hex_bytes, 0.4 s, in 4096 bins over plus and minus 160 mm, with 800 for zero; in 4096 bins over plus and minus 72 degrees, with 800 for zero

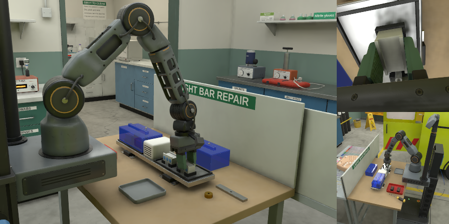R 72 442 1070, 9 99 -12, -81 0 -58, 32. Base. Camera 513, 0 23 97, 100 -2 0

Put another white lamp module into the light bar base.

8027F97EC8008008007E8800800800
